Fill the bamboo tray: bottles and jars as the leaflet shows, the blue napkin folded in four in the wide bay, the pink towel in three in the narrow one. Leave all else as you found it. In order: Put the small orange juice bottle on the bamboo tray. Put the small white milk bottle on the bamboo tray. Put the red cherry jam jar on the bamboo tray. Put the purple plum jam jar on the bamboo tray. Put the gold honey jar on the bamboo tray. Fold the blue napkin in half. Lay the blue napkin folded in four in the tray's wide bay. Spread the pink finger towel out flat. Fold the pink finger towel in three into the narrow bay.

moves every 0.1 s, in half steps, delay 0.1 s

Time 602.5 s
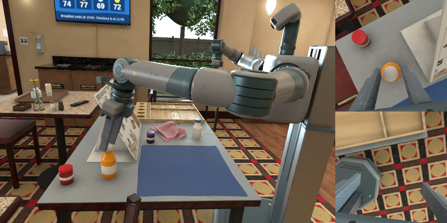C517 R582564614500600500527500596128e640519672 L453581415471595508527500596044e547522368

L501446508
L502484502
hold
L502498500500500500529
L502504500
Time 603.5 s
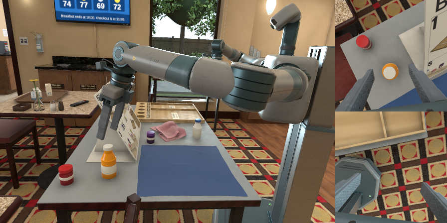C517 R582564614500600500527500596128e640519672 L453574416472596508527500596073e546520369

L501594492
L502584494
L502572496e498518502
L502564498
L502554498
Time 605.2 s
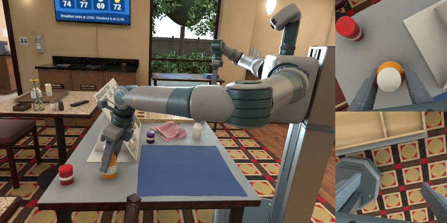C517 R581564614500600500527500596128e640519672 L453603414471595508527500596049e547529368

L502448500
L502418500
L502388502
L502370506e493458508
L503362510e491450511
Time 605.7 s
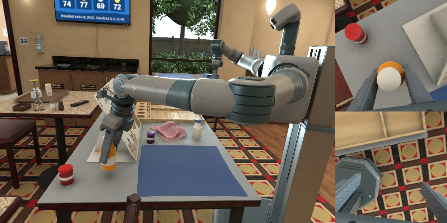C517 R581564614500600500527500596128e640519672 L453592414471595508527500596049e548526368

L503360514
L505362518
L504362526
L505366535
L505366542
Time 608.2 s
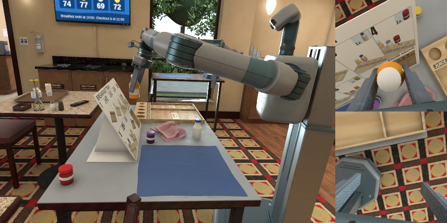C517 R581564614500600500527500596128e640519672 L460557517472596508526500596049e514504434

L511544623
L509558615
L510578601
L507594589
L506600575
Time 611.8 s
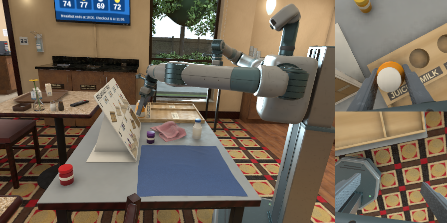C517 R582564614500600500527500596128e639519672 L463601559471595508527500596049e512528474

hold
hold
L500492498
L500480498
L500454498
L502422498e504454502
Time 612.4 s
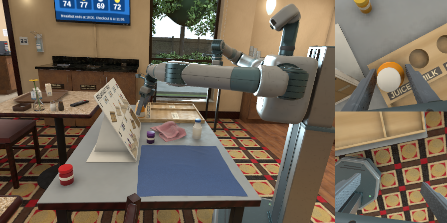C517 R582564614500600500527500596128e639519672 L463600559471595508527500596061e512527474

L502394496
L504374496
L521384486500500498506
L549416464498500494500
L581456442497500492509e493468437
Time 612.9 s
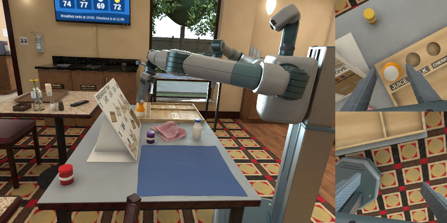C517 R582564614500600500527500596128e639519672 L463581559471595508527500596063e513515473

L600486425497500490500e490480421
L612502418497500488509e493486411
L619512415497500486500
L619512415495500486508
L619512415495500486500
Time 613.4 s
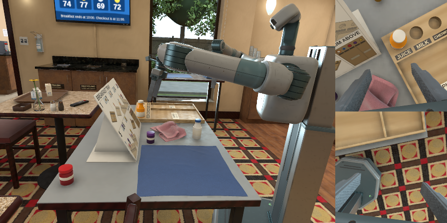C517 R582564614500600500527500596128e639519672 L481574546477597507527500596085e511510455

L619512417495500486509
L621512415495500486500e503500432
L621514415495500484508
L619512415497500484500
L619514415497500484509
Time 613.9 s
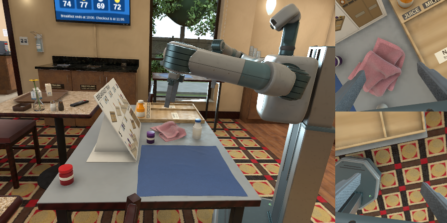C517 R582564614500600500527500596128e640519672 L506576528485599504527500596110e512510439

L619512417495500486500
L616512419495500486507
L610510424495500488500e509500457
L591510435497500488500
L568508451
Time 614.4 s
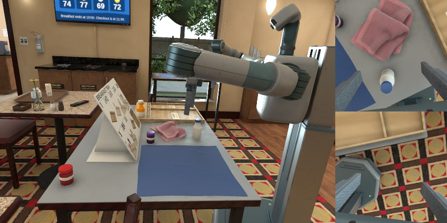C517 R582564614500600500527500596128e640519672 L533579510495600501527500596126e513511427

L542506469
L521502484498500496500
hold
hold
hold
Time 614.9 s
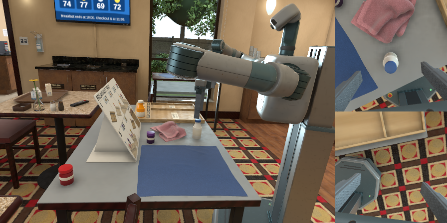C517 R582564614500600500527500596128e640519672 L542580503499600500527500596126e514511423

hold
L502500498
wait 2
L502510498500500500489
L502524498500500500460
L502548496500500500465
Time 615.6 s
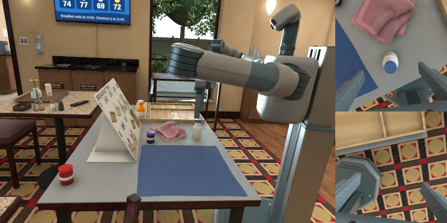C517 R582564614500600500527500596128e640519672 L542581503500600500527500596100e514511423

L502564496500500500482
L502572494
L502568496
L502564496
L502558498
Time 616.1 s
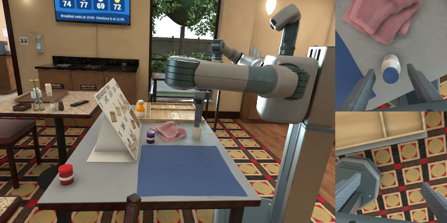C517 R582564614500600500527500596128e640519672 L542593503500600500527500596068e513520424

L502548498
L500536498
L500522498
hold
hold
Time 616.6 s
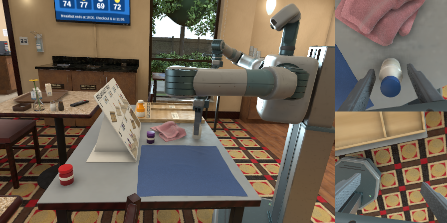C517 R582564614500600500527500596128e640519672 L542604503500600500527500596068e513528424

hold
L502498498502500500470
hold
hold
hold
L502492498
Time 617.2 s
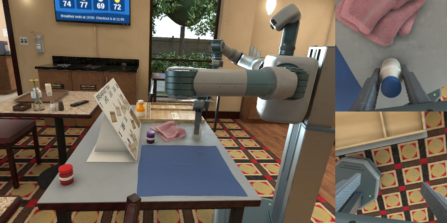C517 R582564614500600500527500596128e640519672 L542604503500600500527500596043e513528423

L502480498
L500454498
L500422498e504440498
L485402507
L460398523498504500500
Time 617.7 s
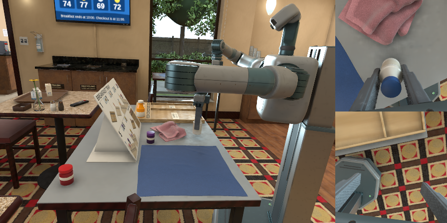C517 R581564614500600500527500596128e640519672 L542595503500600501527499596043e513524423

L431414541498506500500
L408432555500508500500
L395448562500510502500
L391454566502510502500
L389456566502510502500
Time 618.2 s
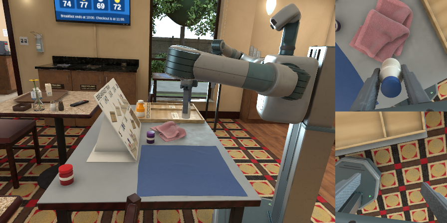C517 R581564614500600500527500596128e640519672 L525579513501600499532500595043e513513428

L389456566502510502500
L387456566500510502500e495482570
L387456566500510502500e496482578
L391458564502510504500e498482582
L399460561502510504500e500488582
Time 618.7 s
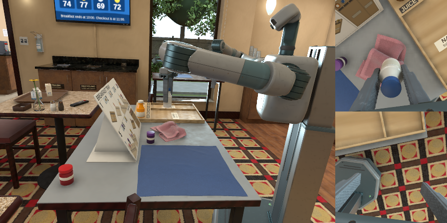C517 R582564614500600500527500596128e640519672 L503571526501600499539500592043e511509442

L416466550502508504500e503488572
L437474535500506502500
L462484521
L481492509
hold
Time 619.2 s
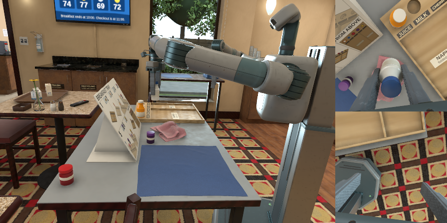C517 R582564614500600500527500596128e640519672 L486565537501600500544500590043e512507456

hold
hold
hold
B507500495
B519499486
B532499477
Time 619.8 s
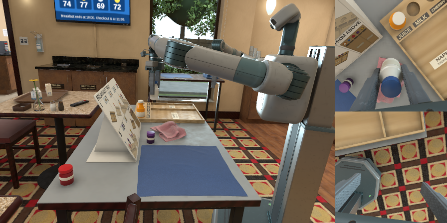C517 R582564615500600500528500596128e639519672 L485564539500600500545500589043e511507458

L494504502 B541498471
B547498467
B548497466
B544498468
B536498473
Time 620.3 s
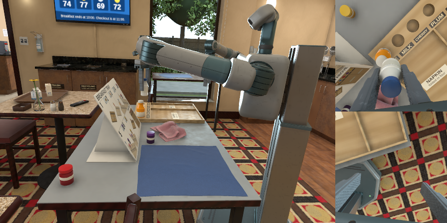C517 R572564630500600500538500592128e637519679 L467565566501600499554500584043e487507480

B525499481
B512499491
hold
hold
hold
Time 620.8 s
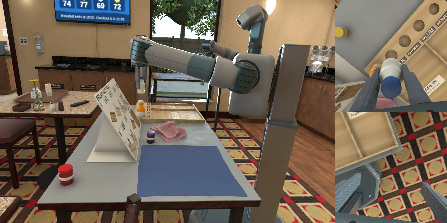C517 R570564637500600500542500591128e637519683 L462565577500600499558500581043e475507492

hold
hold
hold
hold
hold
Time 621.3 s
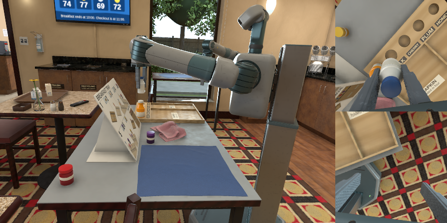C517 R570564636500600500542500591128e637519683 L462565577500600499558500581043e475507493

L502510496
L502528498
L502562498
L502588498502502500500
L502608498
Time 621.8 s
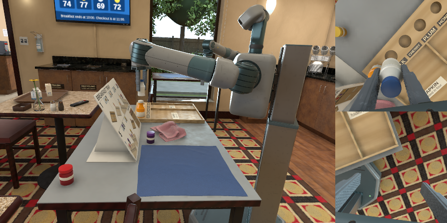C517 R570564636500600500542500591128e637519683 L462569576500600500558500581043e475510492

L502608498e492564499
L502588498e496548504
L502560498
L500530496
L502510496
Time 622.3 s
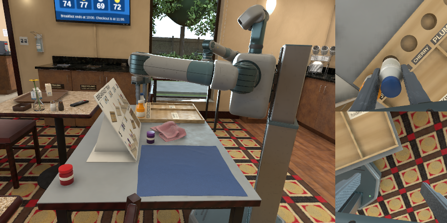C517 R570564636500600500542500591128e637519683 L463591577500600500559500581043e473521492

hold
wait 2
L502504498
L502512498
L502522498
L500526496
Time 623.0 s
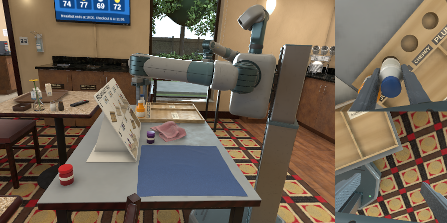C517 R570564636500600500542500591128e637519683 L463593576500600500559500581043e473523491

L500528496
L500528496
L500524498
L502520498
hold
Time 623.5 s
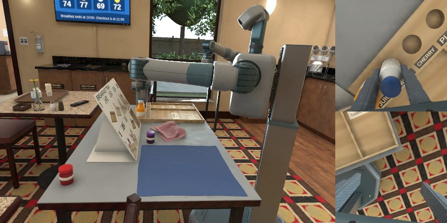C517 R570564636500600500542500591128e637519683 L463600576500600500559500581043e473527491

hold
L500498498
hold
hold
L502498496500500500511
hold
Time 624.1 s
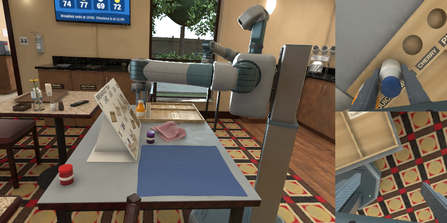C517 R570564636500600500542500591128e637519683 L463601577500600500559500581044e473528492

hold
L500498498
L500496498
L500486498
L500468498
L500438498e502466502
L502410496e504444506
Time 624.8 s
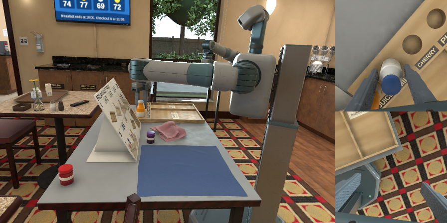C517 R570564636500600500542500591128e637519683 L463599576500600500559500581054e473527491

L501384492500498500500
L499374484500496500504
L491380457500490500500
L483396427500484500505
L478414398500478500500
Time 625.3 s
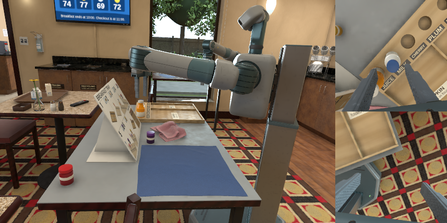C517 R570564636500600500542500591128e637519683 L462577574500600500557500582058e473514489

L475426386500474500504e495462403
L475432380500474500500e500464400
L473434380500474500504e503468402
L473436378498472498500e507476404
L473438378498472498505e511480405
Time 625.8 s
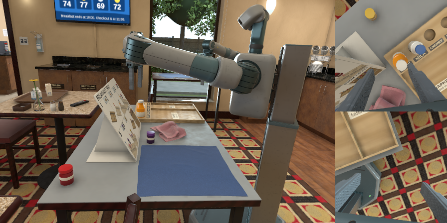C517 R570564636500600500542500591128e637519683 L457560551499600501541500591071e473505467

L473442376498472498500e515480405
L471446375500472500504e519482405
L471448373500472500500e523484405
L471450373500470500505e527482410
L473450374498470500500e533472414
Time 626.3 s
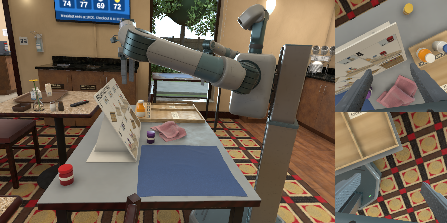C517 R570564636500600500542500591128e637519683 L450548525500600501521499598080e476501445

L471452373498470500505e536472418
L472460370498470500500e534484422
L470470367500470500505e536494420
L470484367500470500500e536502420
L470494365500470500505e536512422
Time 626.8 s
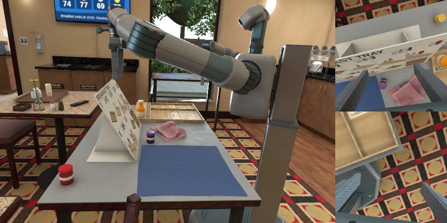C517 R570564636500600500542500591128e637519683 L444539497500600500499500600095e484496426

L470498365498470500500e533516430
L470498365498470500505e533520436
L470498365498470500500e532516442
L470498365500468500505
L470498365500468500500
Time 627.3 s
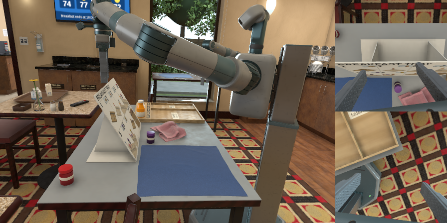C517 R570564636500600500542500591128e637519683 L437538468500600501476499597105e492500410

L470500367498470502504
L472512370498470502500
L473528374498470500504
L476554388498474500500
L477580400498478500500e523536466
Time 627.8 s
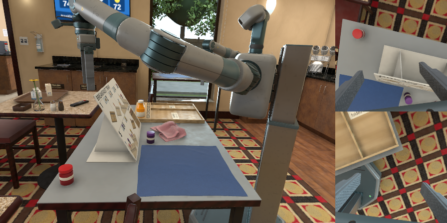C517 R570564636500600500542500591128e637519683 L430540440500600501454499589118e498505400

L481598412498480502500
L482606418500480502506
L484606421500482502500
L484608421500482502500
L482608420500482502500
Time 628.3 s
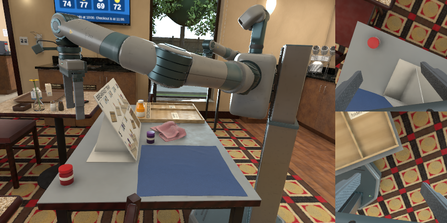C517 R570564636500600500542500591128e637519683 L425560420500600501441500580124e503514393

L482606422498482502504
L487604433498484500500
L490598449500488500500e500522498
L496578470
L499554486500496502500
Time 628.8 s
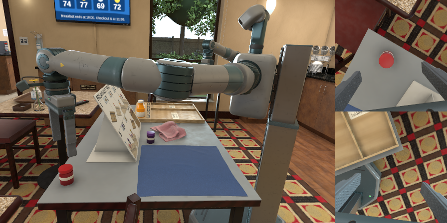C517 R570564636500600500542500591128e637519683 L421584405501600500431500573128e505521390

L502528496
hold
hold
hold
hold
hold
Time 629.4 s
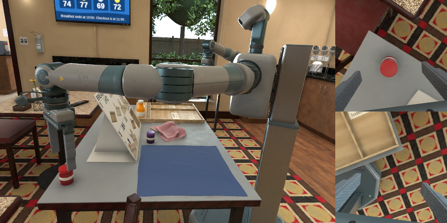C517 R570564636500600500542500591128e637519683 L421592403500600500430500571128e505523389

L502496502
L502494504
hold
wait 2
L506504500500500500481
L508514499500500500460
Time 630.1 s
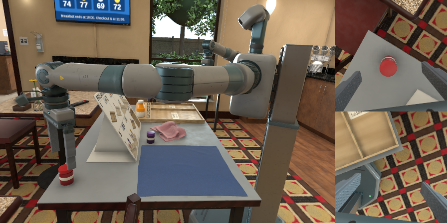C517 R570564636500600500542500591128e637519683 L421591403500600500430500571128e505523389

L512532497500500500460
L512544495500500500478
L510552495
L506550496
L504540498
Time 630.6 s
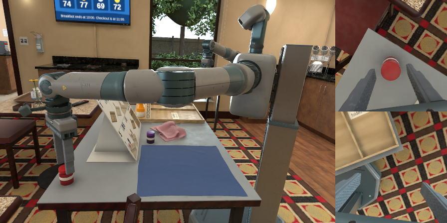C517 R570564636500600500542500591128e637519683 L422600402500600500430500571066e506525388

L504528500
L504514500
hold
L502500500
hold
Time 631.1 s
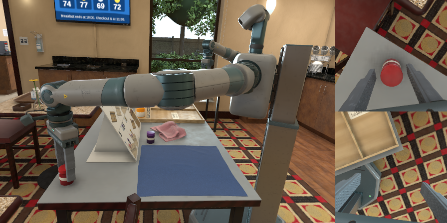C517 R570564636500600500542500591128e637519683 L423605402500600500430500571066e506527388

L502498502500500500472
hold
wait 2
L502490500
L502478500
L502452500
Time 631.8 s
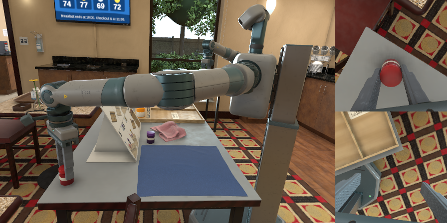C517 R570564636500600500542500591128e637519683 L423605402500600500430500571041e506527388

L502422500
L504394504e500472502
L505376510e498462506
L506368523
L509366535
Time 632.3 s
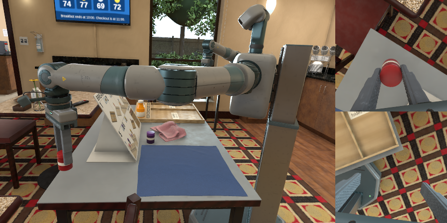C517 R570564636500600500542500591128e637519683 L423592402500600501430500571041e507522388

L513368545
L512370549
L514372551
L514372553
L514372553
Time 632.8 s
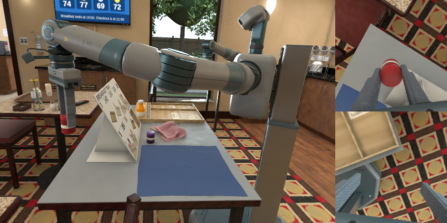C517 R570564636500600500542500591128e637519683 L425561412500600500430500571041e505514391

L514372553e477442538
L515384563e479440541
L520404584e485434539
L524432604e489438537
L527462620e487452535
